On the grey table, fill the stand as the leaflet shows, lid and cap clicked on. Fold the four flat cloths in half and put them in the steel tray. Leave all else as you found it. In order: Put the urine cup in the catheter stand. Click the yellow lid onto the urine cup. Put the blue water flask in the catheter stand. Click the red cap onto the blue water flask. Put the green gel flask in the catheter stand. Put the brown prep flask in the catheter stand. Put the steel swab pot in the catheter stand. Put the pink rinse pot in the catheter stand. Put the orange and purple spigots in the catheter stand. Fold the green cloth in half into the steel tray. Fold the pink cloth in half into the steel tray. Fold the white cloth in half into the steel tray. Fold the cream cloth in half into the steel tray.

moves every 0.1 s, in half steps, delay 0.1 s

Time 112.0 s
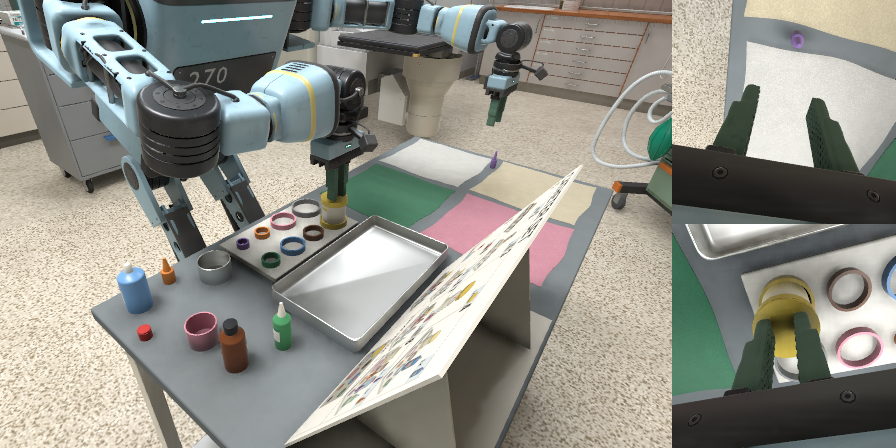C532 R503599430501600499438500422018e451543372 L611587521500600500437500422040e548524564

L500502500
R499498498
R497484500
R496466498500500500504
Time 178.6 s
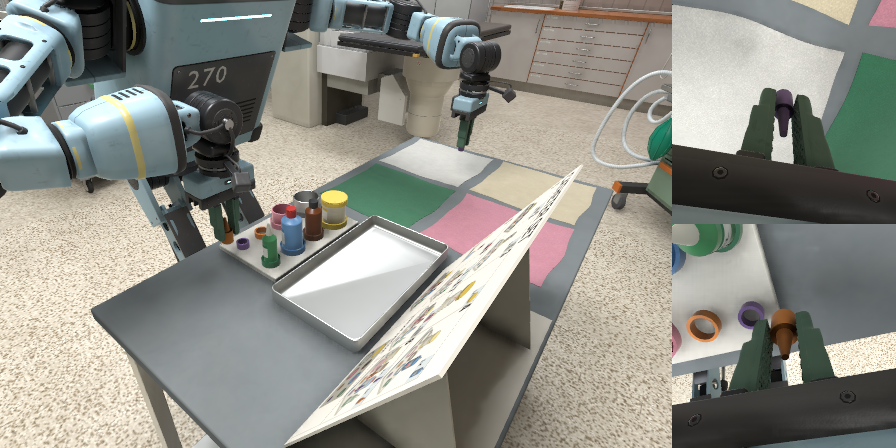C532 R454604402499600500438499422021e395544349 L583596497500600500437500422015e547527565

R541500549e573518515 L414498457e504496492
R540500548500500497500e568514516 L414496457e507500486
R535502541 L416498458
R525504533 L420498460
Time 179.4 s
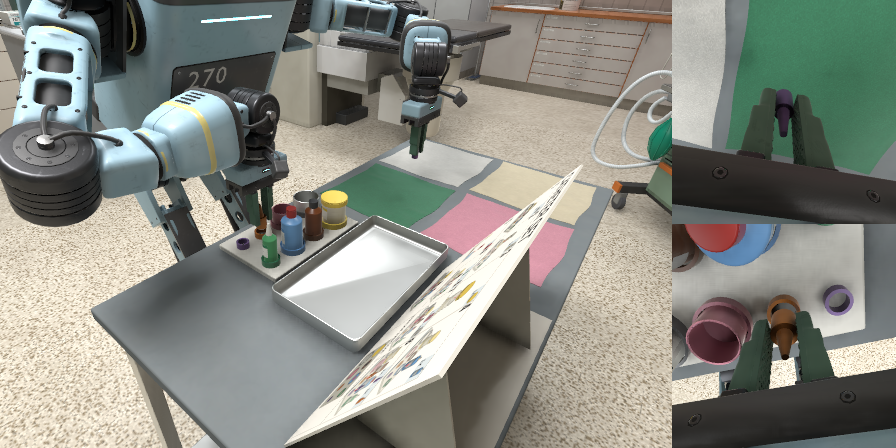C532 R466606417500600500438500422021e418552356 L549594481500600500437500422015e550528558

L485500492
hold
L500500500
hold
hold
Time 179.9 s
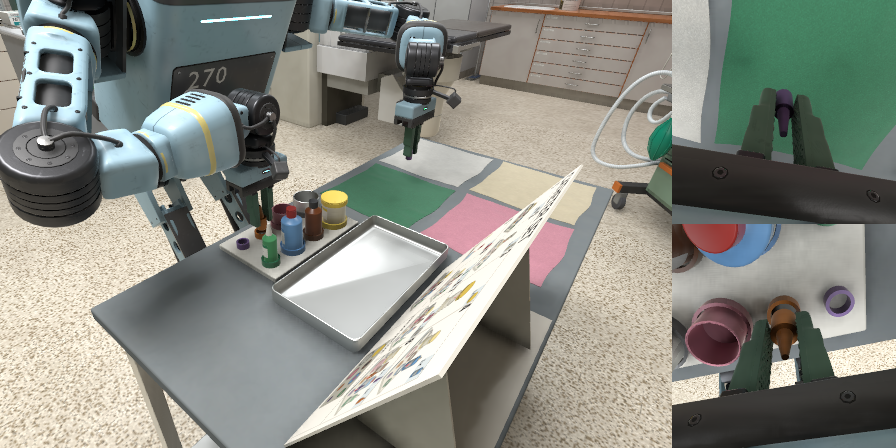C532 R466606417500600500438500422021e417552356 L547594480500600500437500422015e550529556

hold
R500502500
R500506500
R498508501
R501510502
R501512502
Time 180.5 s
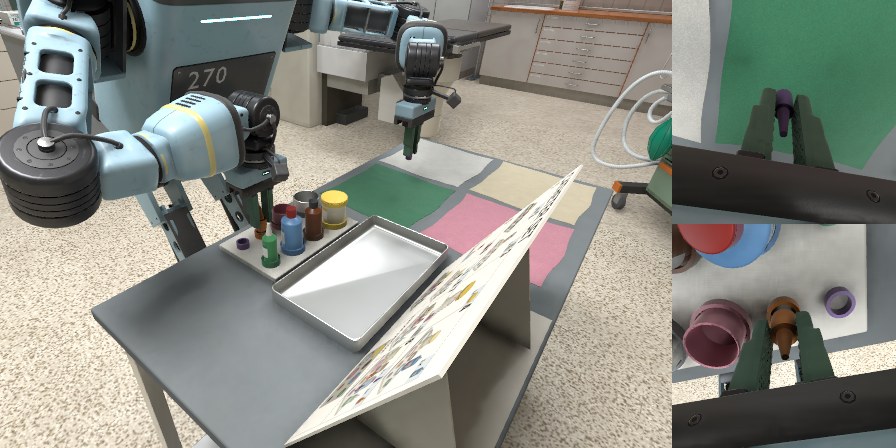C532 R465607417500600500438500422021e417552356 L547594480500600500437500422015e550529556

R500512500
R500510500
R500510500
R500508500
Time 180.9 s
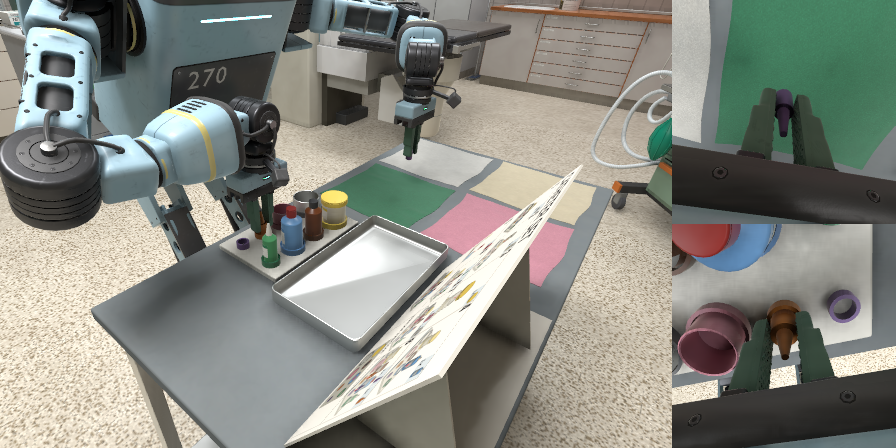C532 R465610417500600500438500422021e417554356 L547594480500600500437500422015e550529556

hold
hold
hold
R500502500501500502514
hold
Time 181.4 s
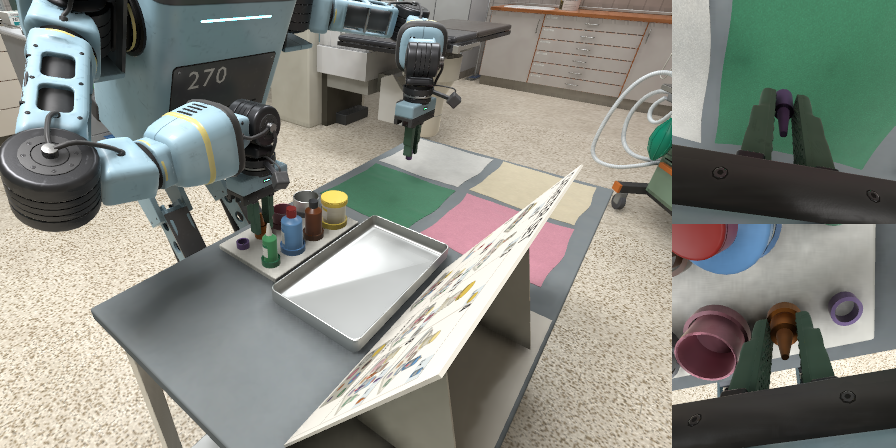C532 R465611417500600500438500422021e417554357 L547594480500600500437500422015e550529556

hold
hold
R500500500
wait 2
R500490500 L489498493
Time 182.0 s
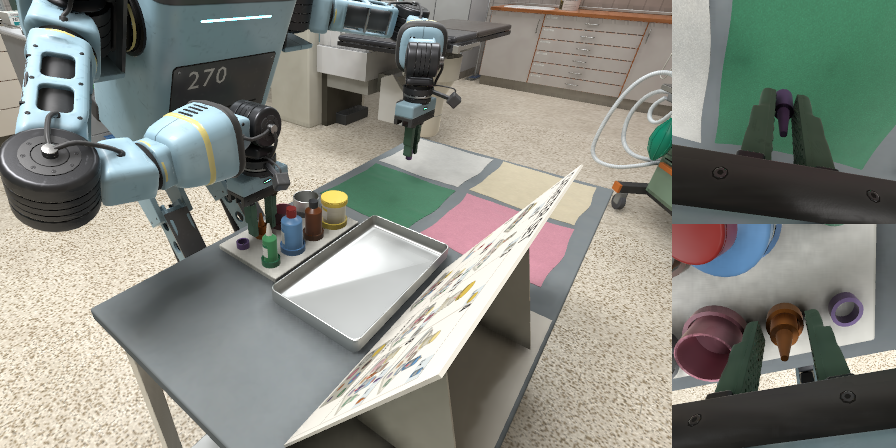C532 R465611417500600501438500422035e417554357 L547594480500600500437500422015e550529556

R500478500 L476498486
R502464499 L461498478
R500454497 L449498470e510502463
R495446488500496500500 L434498461
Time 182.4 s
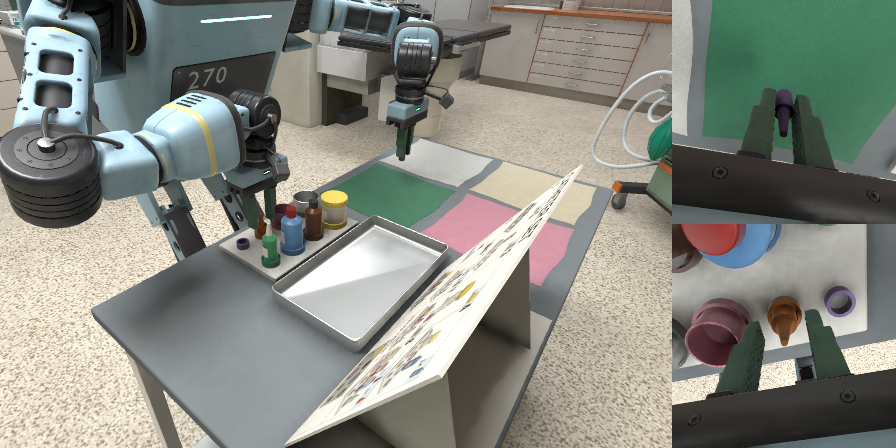C532 R466605417500600501438500422035e417553356 L540594476500600500437500422015e551530553

R489448478500490500500 L420496455
R480462464500480500500 L413498453
R473476452500470500503 L415496451
R471486446500464500500e438462476 L415496451e504512411
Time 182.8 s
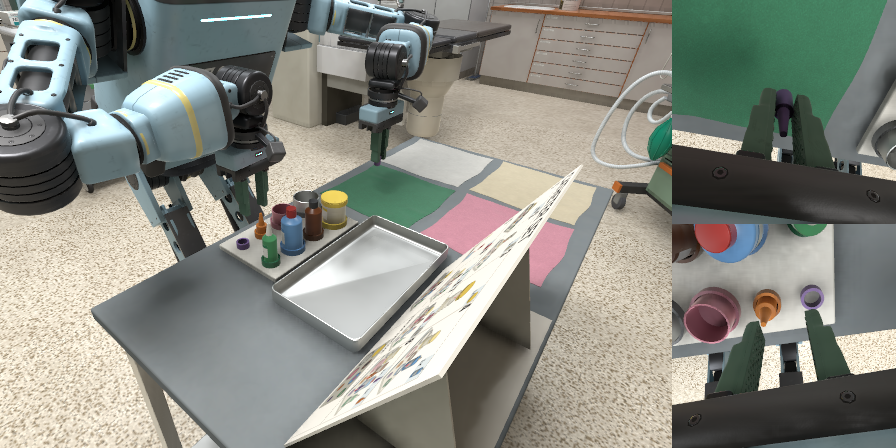C532 R463596411500600501447500415035e414546352 L524593466500600500437500422015e554532539

R469490445500462500500 L414496450498500501500e499510405
R468492446498462501500 L415496451
R467494445500464500503 L412496451
R469492445500464500500 L414496450
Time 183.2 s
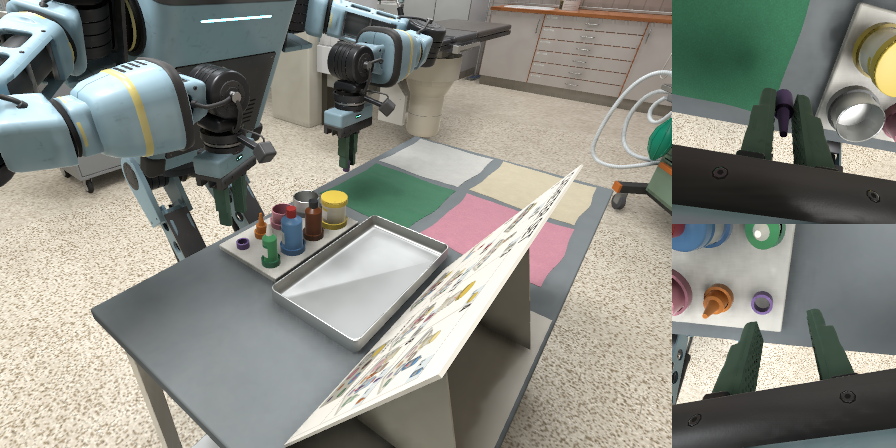C532 R456593399500600500472500404041e400539348 L505592455500600500437500422015e554536519

R469492445501462502500 L417496447
R474490444501462502500 L423498439
R475490442500464500504 L431500433e454506405
R477488441500464500500 L432500429e450500409
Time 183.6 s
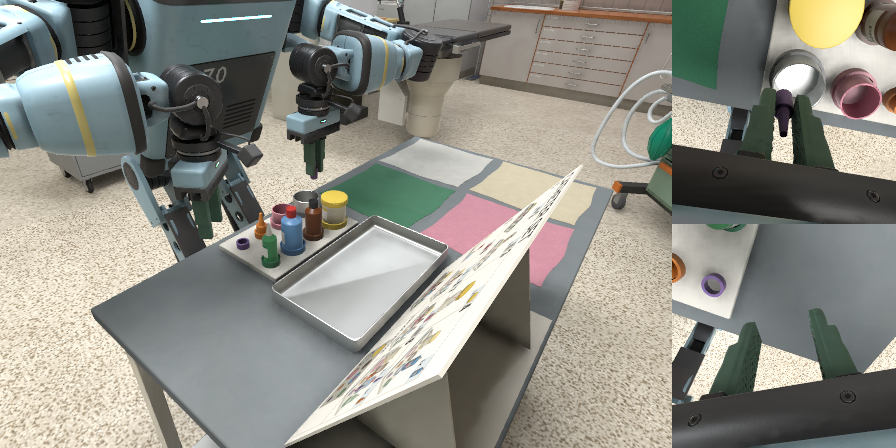C532 R450591386500600501500501400045e385533347 L487592443500600500437500422015e547539496

R477486441500462500500 L434500425e445500413
R478486443500462500500 L436500426
R480486441500462500505 L436498426
R481486443500464500500 L436498426
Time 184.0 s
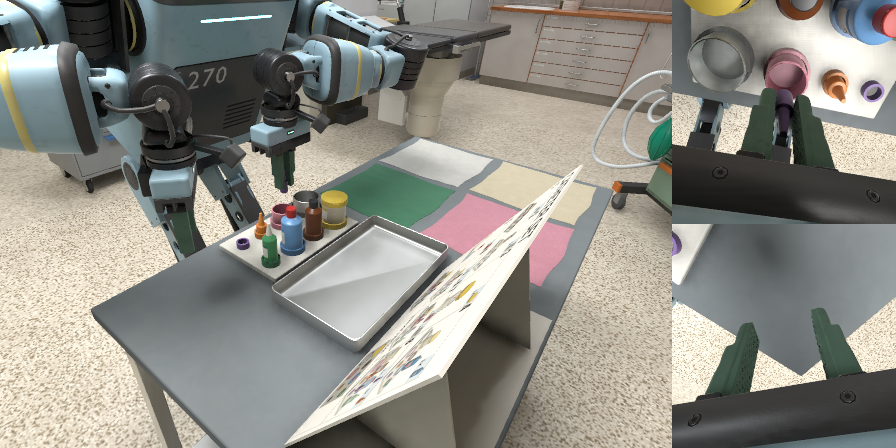C532 R445589373500600501528501404050e373528349 L473592427500600500437500422015e535540477

R481486443500464500500 L436500426
R480486441500462500500 L439502431
R480488441500462500500 L447508437e437492453
R482488447500462500500 L461526454e452502470
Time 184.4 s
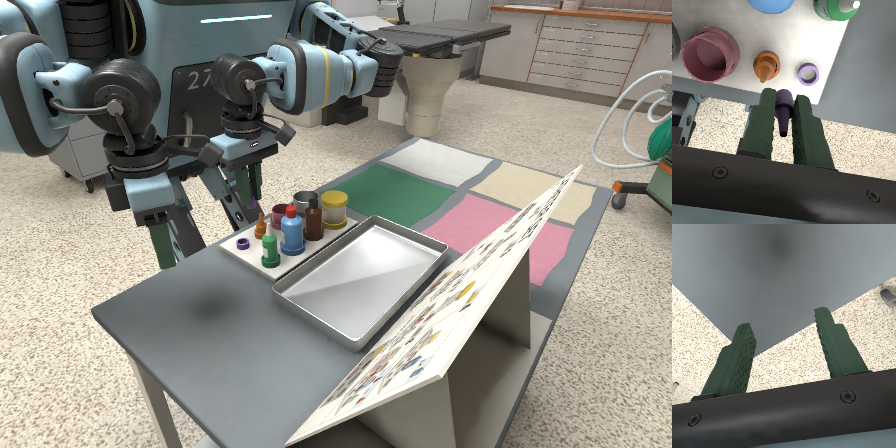C532 R441586360500600501553500415050e365525351 L460592411500600500437500422015e520540462

R484488453500462500500 L476542471
R488492463500462500500 L490548488
R492494475500466500500 L499542496
R497496487500480500500 L502532499
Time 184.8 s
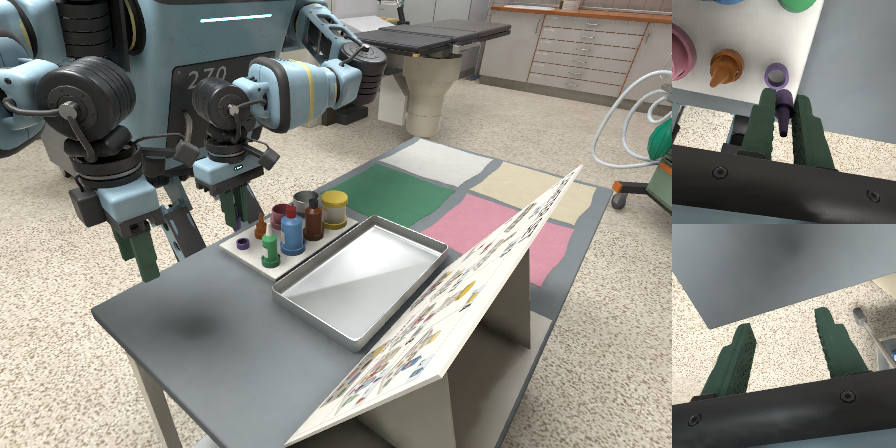C532 R438584351500600501575500433050e361523352 L455600405500600500437500422015e512542458

L500522500
R500500500 L501512502
hold
hold
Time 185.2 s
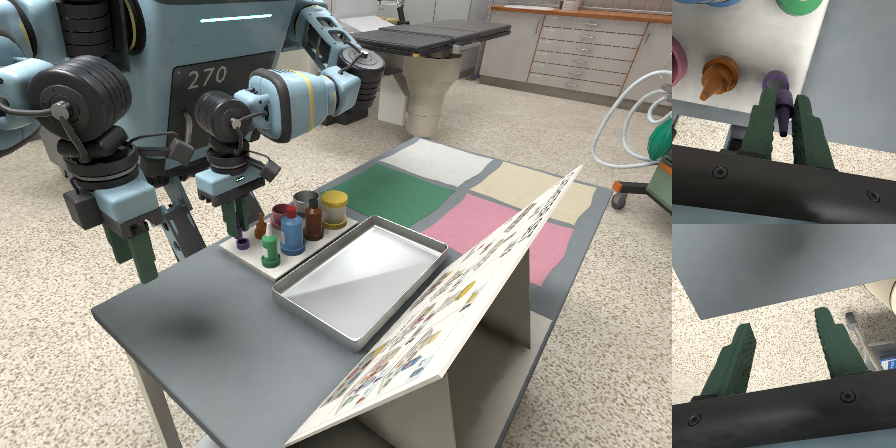C532 R438583350500600501578500438050e361523352 L455605405500600500437500422015e511545459

L500500500
L500502500
L501504502
L504506505
L505508506
L505508506
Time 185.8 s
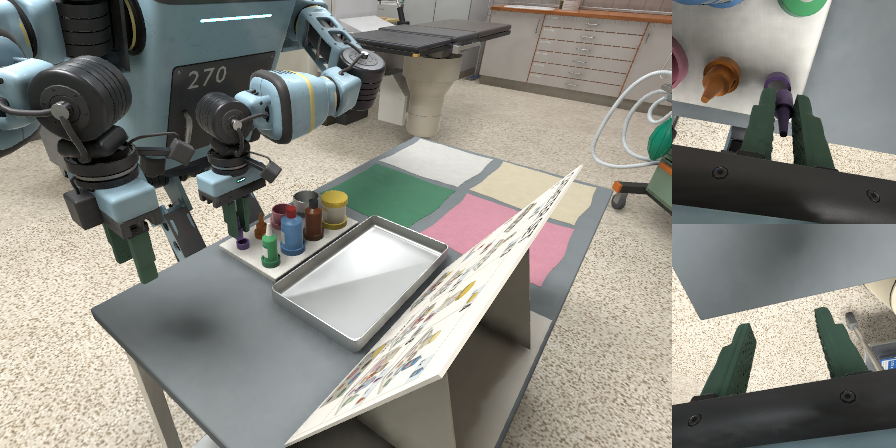C532 R438583350500600500578500438050e361523352 L456605406500600500437500422015e512545459

hold
hold
hold
L500502503
L500504503
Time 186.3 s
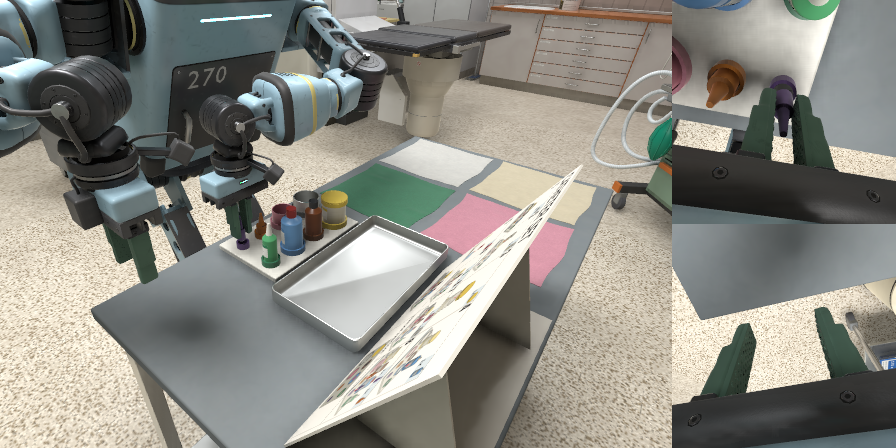C532 R438583350500600500578500437050e361523352 L456606407500600500437500422015e513546460

L501506502
L500508500
L500512500
L500514500
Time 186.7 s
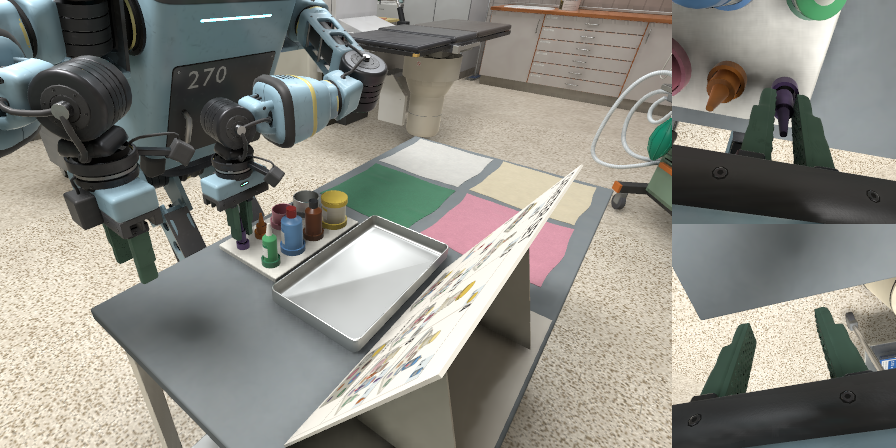C532 R438583350500600500578500437050e361523352 L456608407500600500437500422015e513547460

L500516500
L500518500
L500508500
hold
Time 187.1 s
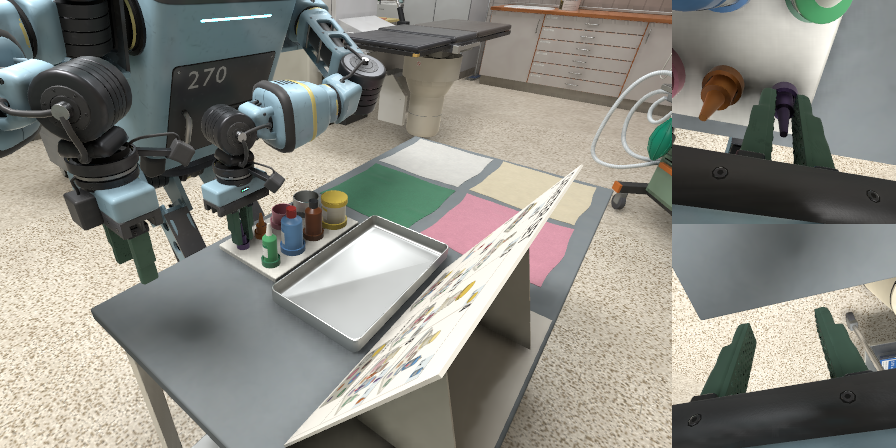C532 R438583350500600501578501437050e361523352 L456610407500600500437500422015e512548460

hold
hold
L500498500500500500515
hold
L502500499
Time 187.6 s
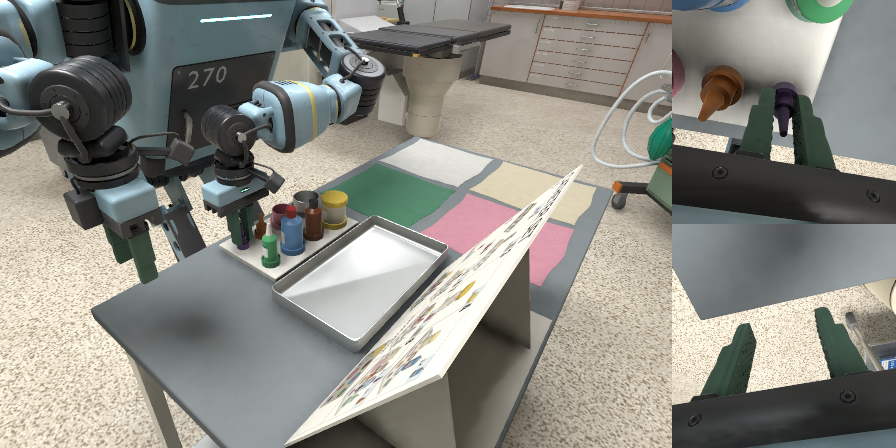C532 R438583350500600500578500438050e361523352 L456610407500600500437500422023e512548461

hold
hold
hold
R502500506 L500488500
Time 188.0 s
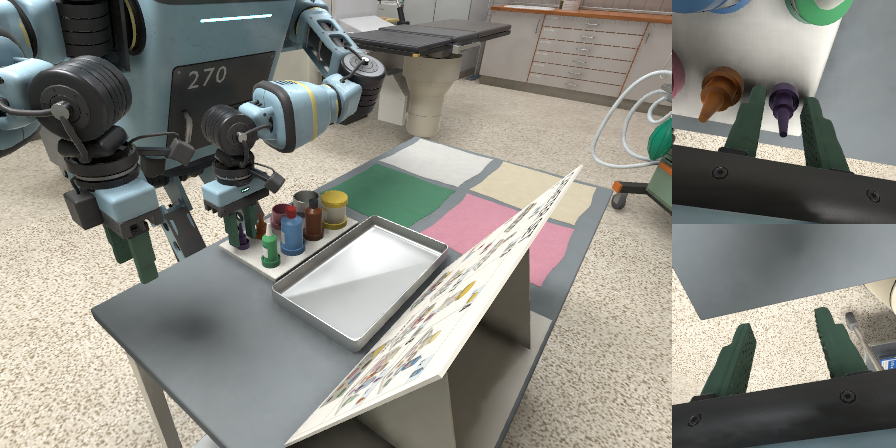C532 R438583350500600500578500437050e361523352 L457610407500600500437500422030e512548461

R507500512 L498472501
R512500521 L500456500e508474494
R516502526 L501444502e509468492
R521502532 L508434509500502500500e517466499
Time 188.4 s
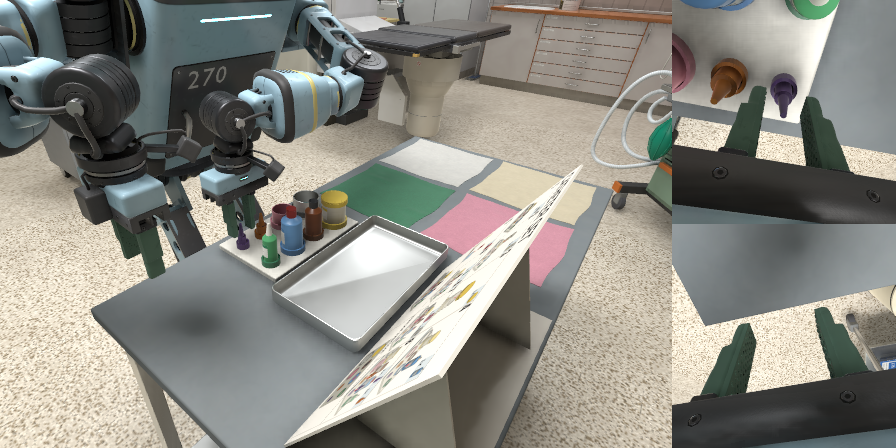C532 R440583353500600501578500437050e362523352 L457603407500600499437500422030e513545460

R525500539 L520430520500508500500e529466507
R530500548500498500500e535502486 L538448536500520500500e546474521
R534502553 L552472550502530499503e561484538
R537500560 L560484556502536499500e564488548
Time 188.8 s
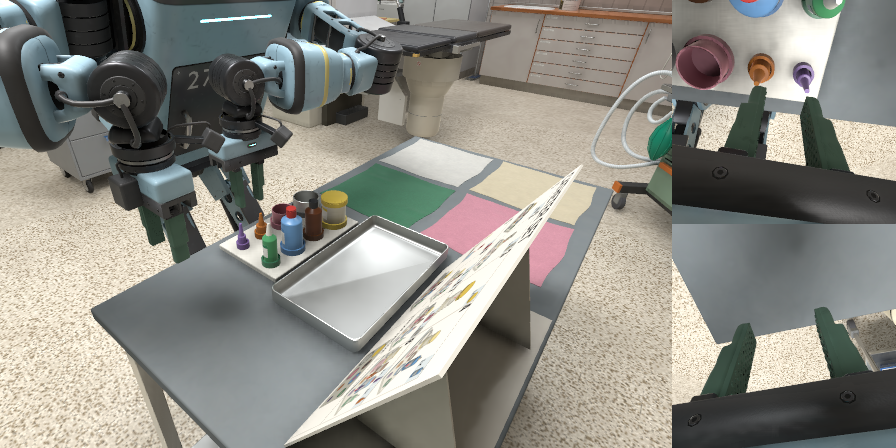C532 R445584362500600500579500438050e368524350 L462591413500600499429499429030e520538462

R541500565 L562488558501538502505e563488554
R545502572 L562492558501536502500e562488558
R549502577498500501500 L562490558502536499503
R550502578 L561490561502538499500
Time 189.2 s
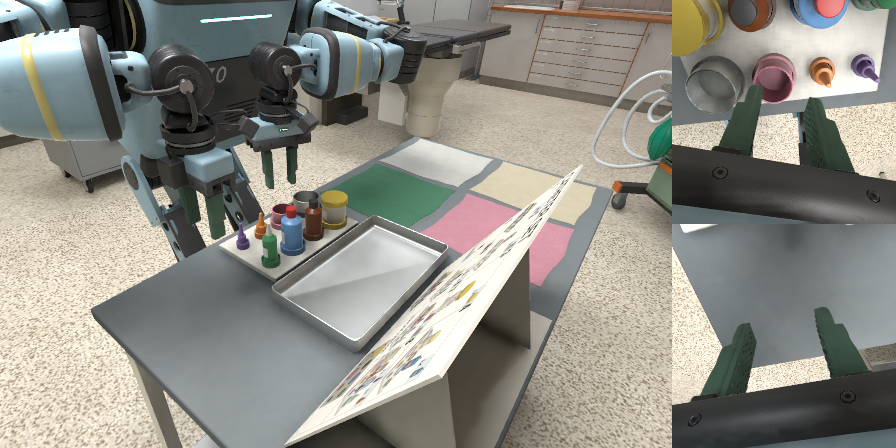C532 R454584377500600501579501438050e381527347 L476588425499600499413499451038e534536474

R550502578500500500500 L561492561502538499503
R549500577 L560494559502536499500
R549500577 L559496561502536499503
R549502577 L560498562500536500500
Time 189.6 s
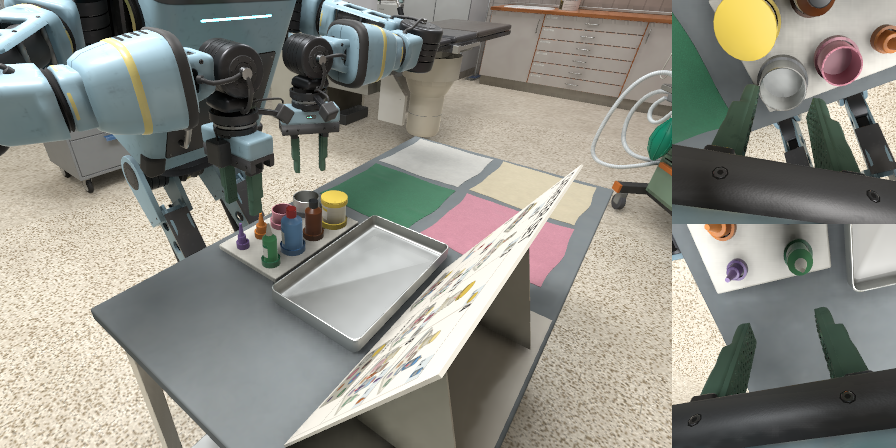C532 R465584395499600500578500438050e402531347 L489587439500600500403500478044e545533489

R551504577 L558498563500536500500
R551504577 L557498562502536499500e531482586
R551504577 L558498563502538499505e525478589
R549502571 L558498563502538499500
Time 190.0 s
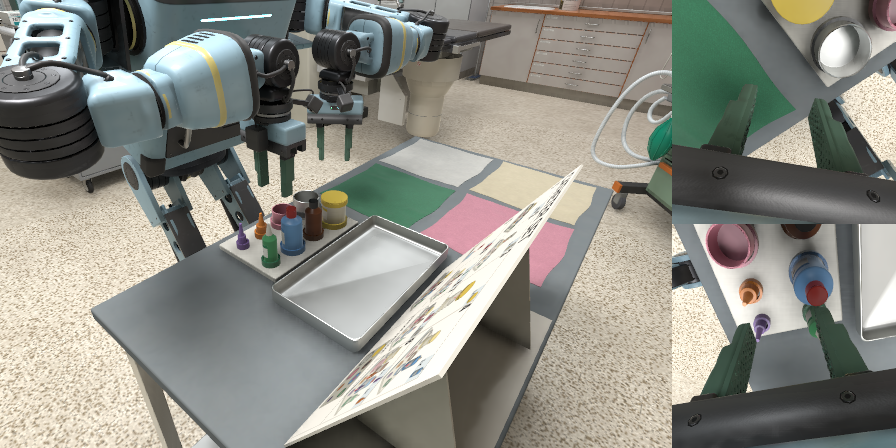C532 R476585412499600500578501438050e423534352 L501586453500600500400500505049e553531508

R546502568e577502540 L558498563502536499500
R541502562 L560498562500536500500
R536502553 L557500562500536500500
R531502547 L551498554502538499500
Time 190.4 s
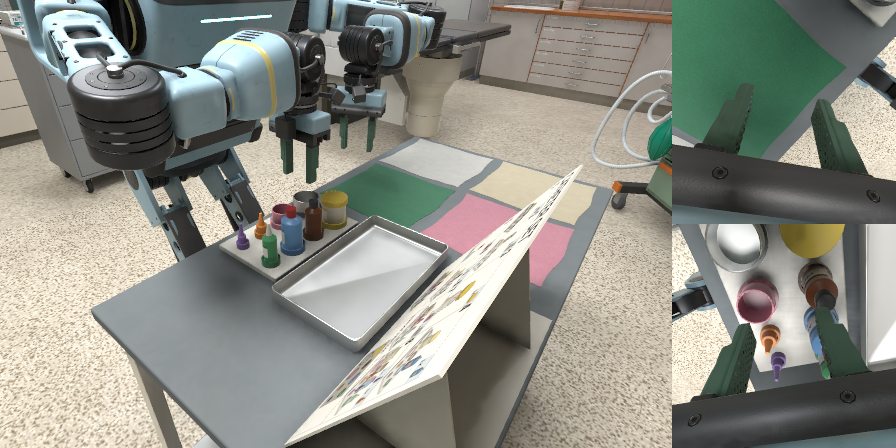C532 R485585426499600500578501438050e441536361 L514586467500600499405500532049e555527530

R527502542 L543498545502538499500
R524502535 L533500533502538499500
R520502527 L523500525502534499500
R514502520 L513500513500520500500
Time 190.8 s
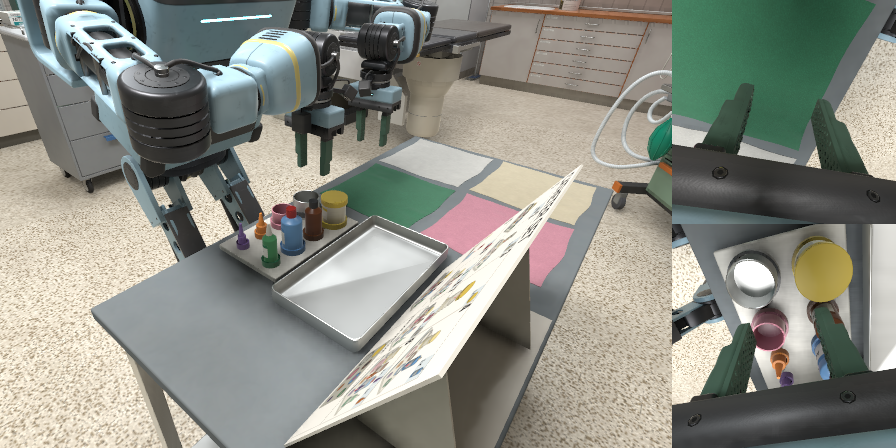C532 R491586435499600500579501438050e450537369 L522586476500600500418500558049e554526546

R509500514 L503500503500508500500
R506500508
hold
R500500500
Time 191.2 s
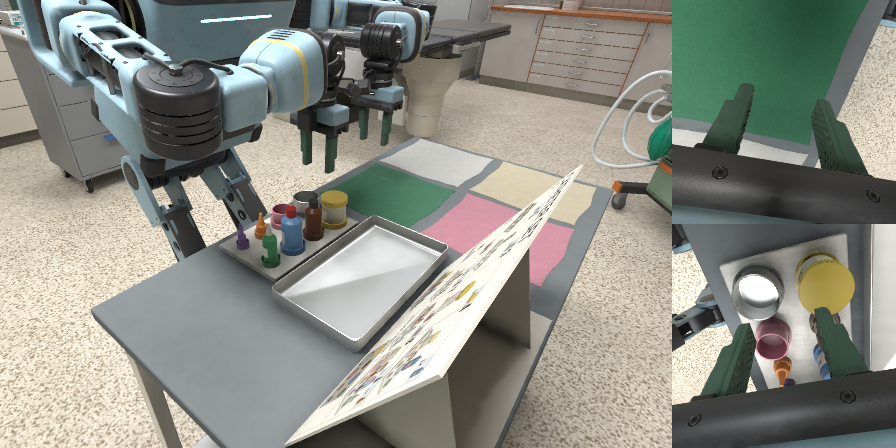C532 R493586437500600500578500438050e453537372 L523586477500600500422500563049e553525548

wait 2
B503504500
B508510500
B514518500
L507502502 B518524500
